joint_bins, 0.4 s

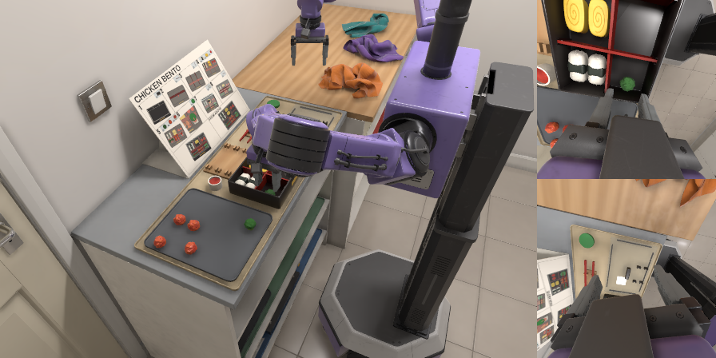R joints 159 39 25 109 110 84 -103, 464 -260 216, 0 1 -100, -93 -37 0, 94. L joints 141 48 32 127 -52 -71 -13, 403 218 81, 0 1 -100, -100 1 0, 46. Torso joints 740. Base. Camera 34 916 850, 34 -64 -69, -90 -43 -4

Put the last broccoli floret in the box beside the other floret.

128 128 128 128 128 128 128 255 147 183 91 121 104 103 98 124 128 128 128 128
